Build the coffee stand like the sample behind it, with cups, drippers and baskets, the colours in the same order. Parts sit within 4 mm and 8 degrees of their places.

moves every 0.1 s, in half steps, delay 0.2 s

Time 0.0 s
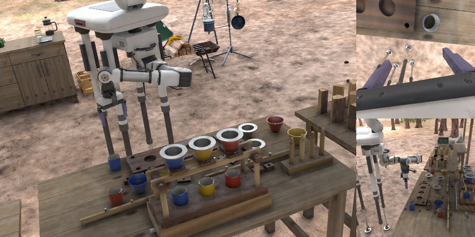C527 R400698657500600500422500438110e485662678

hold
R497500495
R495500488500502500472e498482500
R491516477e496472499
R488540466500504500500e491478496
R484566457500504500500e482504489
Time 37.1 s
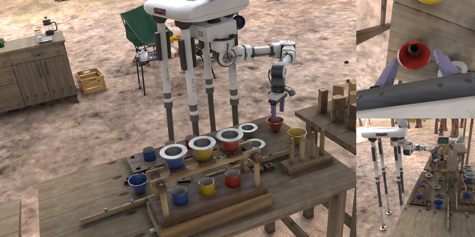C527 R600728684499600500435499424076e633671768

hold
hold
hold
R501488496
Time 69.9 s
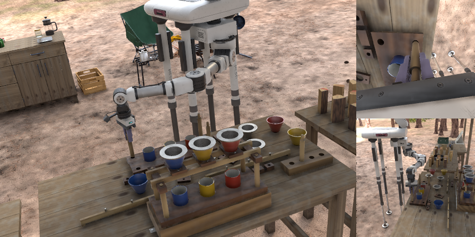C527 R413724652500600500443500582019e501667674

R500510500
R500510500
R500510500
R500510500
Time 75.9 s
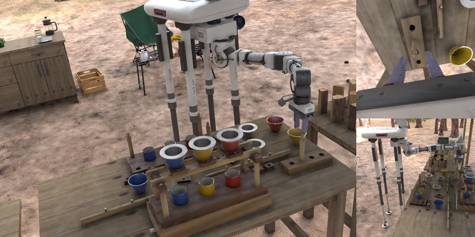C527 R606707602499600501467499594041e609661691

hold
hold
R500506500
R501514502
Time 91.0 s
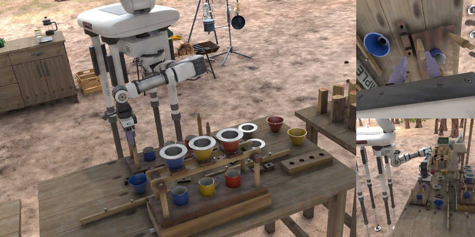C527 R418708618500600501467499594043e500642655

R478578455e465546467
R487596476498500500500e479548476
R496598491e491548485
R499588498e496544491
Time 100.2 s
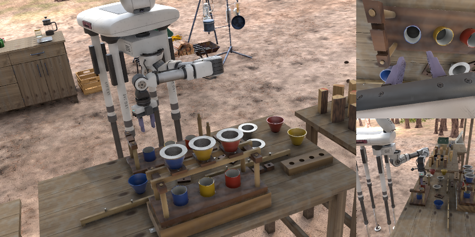C527 R446706639499600499577501564052e526653681

R601516465500468498500e530508561
R601518465500470500500e523510555
R601518465500470500500e520512550
R601520467500468498500e517514541
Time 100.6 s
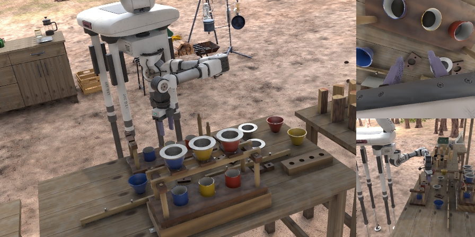C527 R467710632499600499560501580052e533655694

R599522467499468498500e512514534
R599524467498468500500e508510527
R599524465500470500500e507510522
R599526467500470500500e506512518
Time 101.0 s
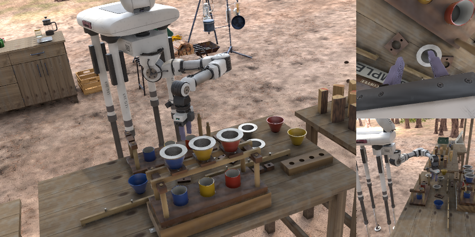C527 R489714624500600499539501592052e536658702

R599528467499470498500
R599528467499468498500
R597530466500468500500
R597532466500470500500e497514487
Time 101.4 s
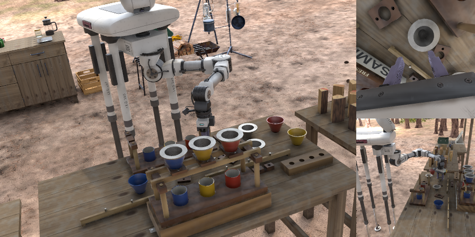C527 R510720617500600499517501598052e536661704

R596534468500470498500e496514483
R596532468499470498500e495512478
R595536466498470500500
R593540467498472500500
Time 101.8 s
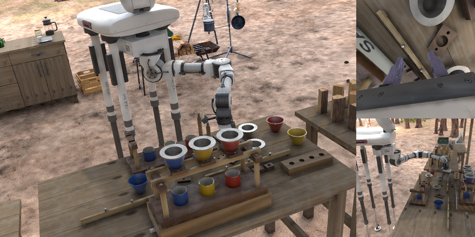C527 R531727610500600500494500600052e536665701

R586540470500474498500
R577538472500476498500
R562538476499480498500
R548536481499484498500
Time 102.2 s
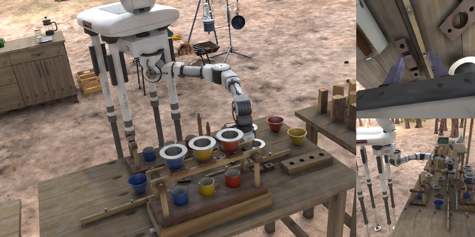C527 R550735604499600500475500597052e533670692

R532530485498490500500
R517522490498494500500
R507516496
hold
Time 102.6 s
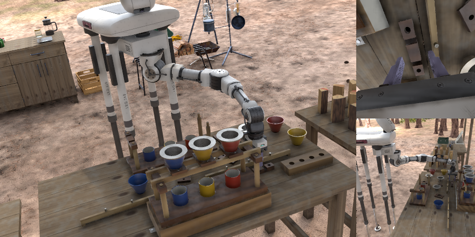C527 R558742601500600499466501594052e530674687

hold
hold
R500506498e499494496
R500512498502500500500
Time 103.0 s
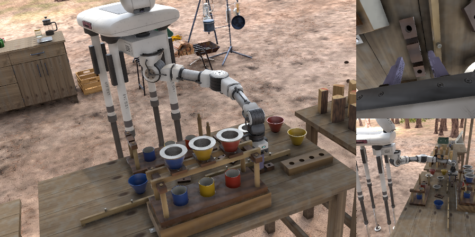C527 R558743601500600499466501594052e530675687

R500522498
R500530498
R502532500500502498500
R500530500
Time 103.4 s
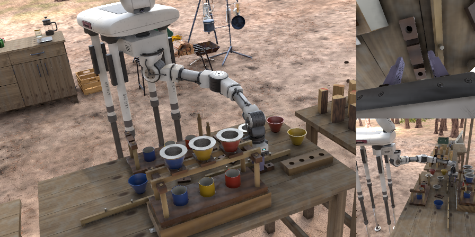C527 R558747600500600500466500594052e529676685

R498524500500500500500
R500516500500500500466
R502508500
R500504500
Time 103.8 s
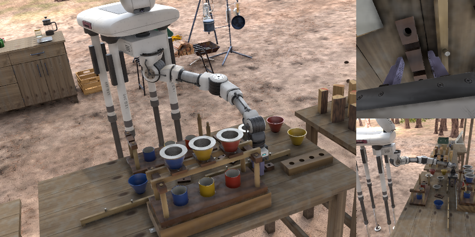C527 R558753600500600500467500594052e528679684

hold
hold
hold
R500488500
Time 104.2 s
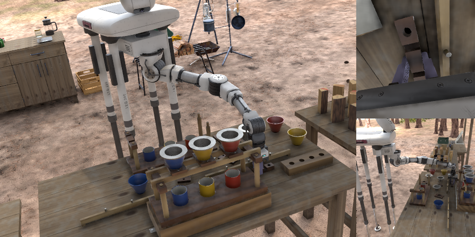C527 R558753600501600500467500594027e528679684

R500472500
R497450505500496500500
R488432514500490500500e518460525
R473420534500476500500
R457416555500462502500
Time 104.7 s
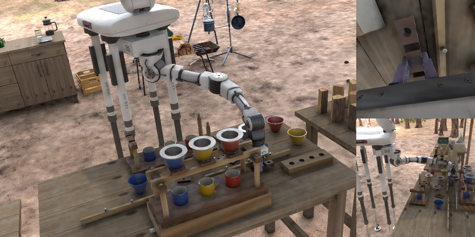C527 R557746601501600500465500594027e530674687

R444418575500452502500
R436422583501446502500e528456596
R431428588501442502500e520454596
R428434591501438502500e513460590
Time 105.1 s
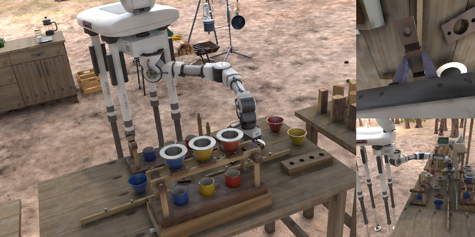C527 R548728614501600499439501580027e537665706

R425440595501436502500e507466595
R424442597501436502500e501464587
R424448597500436502500e496468590
R424454597501436502500e491470584
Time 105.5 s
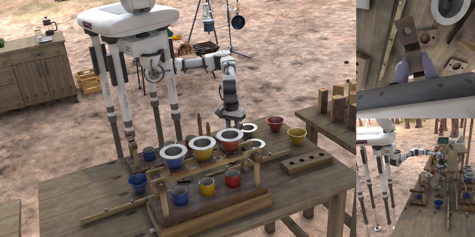C527 R532714633501600500411501545027e539656726

R427460595501436502500e486468581
R430468590501440502500e483470576
R437478581501446502500e481476567
R446490569502454500500e484484558
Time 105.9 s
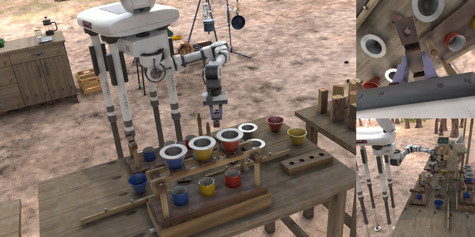C527 R517705654501600500400501500027e536650744

R458508551502464500500e487494542
R470522536500476502500e490502531
R485528519500486502500
R494524507
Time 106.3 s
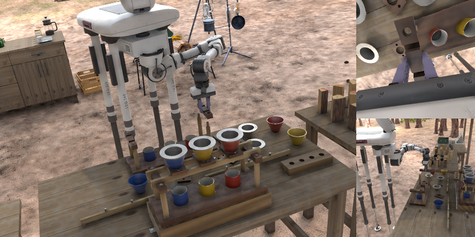C527 R506705667501600501405501470027e533648754

R500514500
R500506498
hold
hold
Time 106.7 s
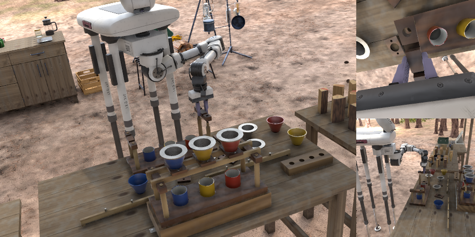C527 R505709669500600501406500466027e533650754

hold
R498502500
R498504501500502500500
R498506501
R500508502
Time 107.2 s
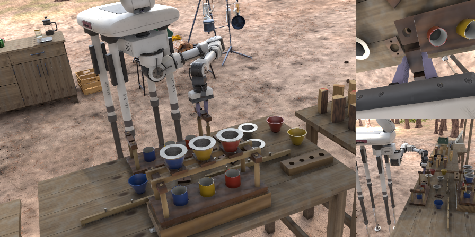C527 R505709669500600500406500467027e533650754

R500510500
R500510500
R500510500
R500510500
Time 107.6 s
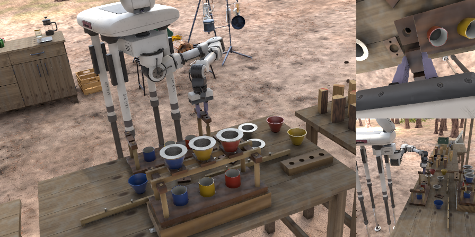C527 R505712669500600500406500467027e533651754

R500510500
R500510500
R500510500
R500510500
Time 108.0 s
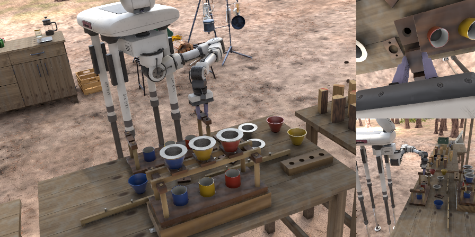C527 R505714669500600500406500467027e534652754

R500510500
R500510500
R500510502
R500510502
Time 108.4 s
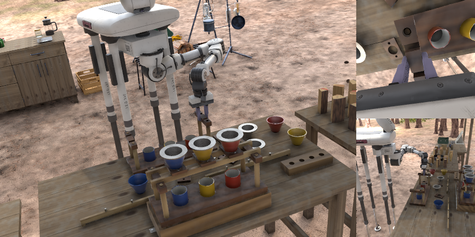C527 R505716669500600500406500467027e534653754

R500510500
R500510500
R500506500
hold
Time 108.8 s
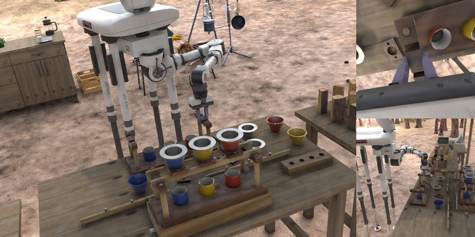C527 R505718669500600500406500467027e534655754

hold
R500502500502500500519
hold
hold
hold
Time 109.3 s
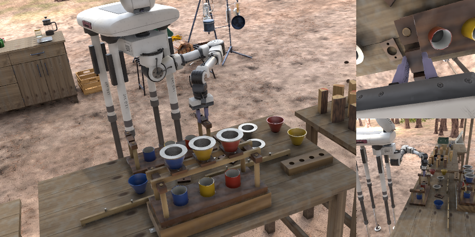C527 R504718669500600501406500467027e534655754

hold
hold
R500494500
R500482500
R506468493500506500500e498478493
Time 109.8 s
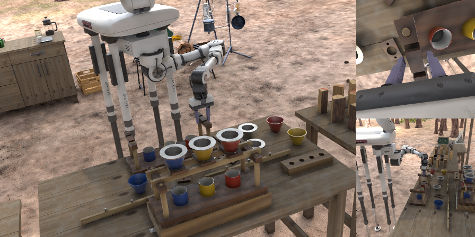C527 R504718669500600501406500467046e534655754

R515456481500514500500
R528458464500528500479
R540468446500542500500
R552484432500552500500
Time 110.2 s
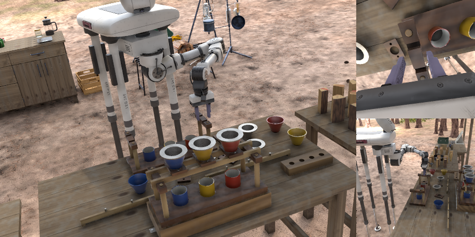C527 R507711666500600501403500474046e535651751

R560498426500558500500e514508435
R562508423498560500500e512512435
R560514422498562500500e510516434
R560522422498562500500e508522434
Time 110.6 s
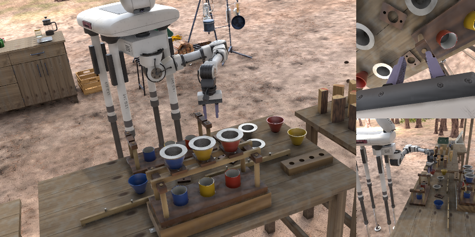C527 R518708652500600502401499513028e538653737

R563528421498562500500e505524429
R563534421499562498500e502524426
R563540421500562498500e498526423
R560546422500560500500e495530429
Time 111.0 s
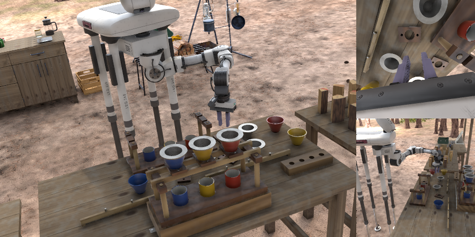C527 R531713635499600501417499556025e539658722

R557552428498558500500e492530432
R551558436498550500500e491532438
R544560447499542498500e488534441
R532558461499532498500e489528460
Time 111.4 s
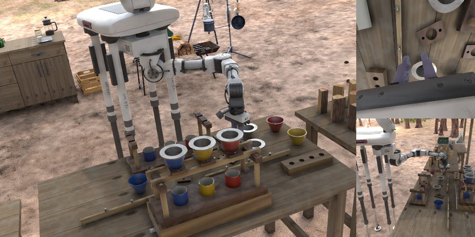C527 R543723619499600501448499586025e537664707

R520556476499520498500
R509548490500510500500
R503532497
R502520499
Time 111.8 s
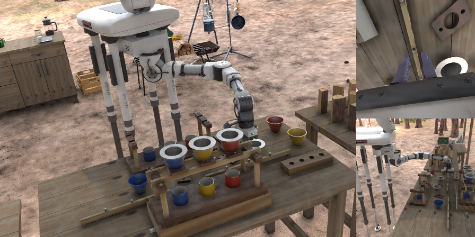C527 R549735612500600501466499594025e535670700

hold
hold
hold
R500508502498500500500
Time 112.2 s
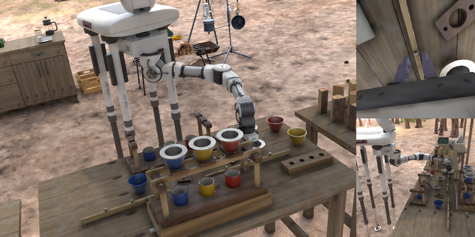C527 R550738611500600501467499594025e535671699

R500516502
R500528500498498500500
R502536499
R502540500
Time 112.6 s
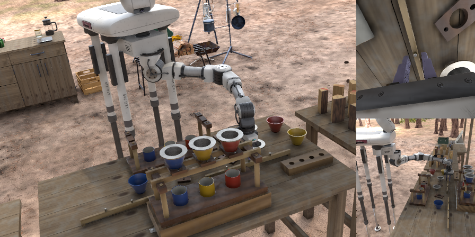C527 R550741612500600500467500594025e535673700

R500538500e498510501
R498528500e498508500
R500518500500500500475e498508500
R500510500
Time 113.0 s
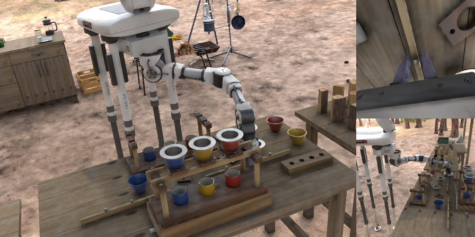C527 R550749612500600500466500594025e535677700

R500506500
hold
hold
hold
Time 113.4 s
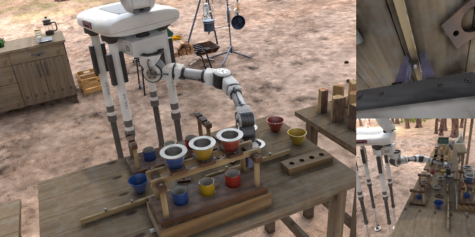C527 R550751612500600500466500594012e534678700

R500488500
R498472501
R486454507
R468440513502500500500
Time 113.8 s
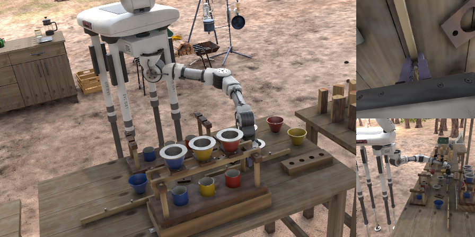C527 R550748612500600500466500594011e535676700

R445432521504500501500e509462521
R427430529506500501500e509458523
R416432533506500501500
R411438536508500502500e506466518
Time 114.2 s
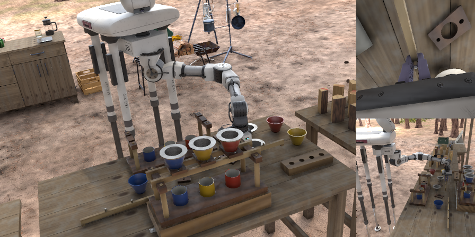C527 R539734616500600502466499594011e537669705

R409442535507500504500
R406444537507500504500e501466511
R404446538507500504500
R402448538510500502500
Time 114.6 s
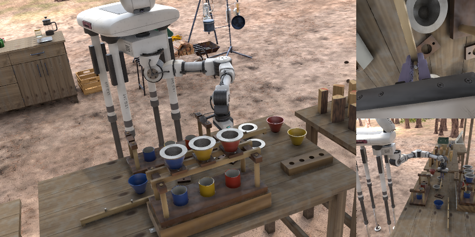C527 R520722624499600506466494594011e537662709

R402450538510500502500
R402454538509500504500e495472486
R400456539507500504500e494470484
R400458539508498502500e491470477
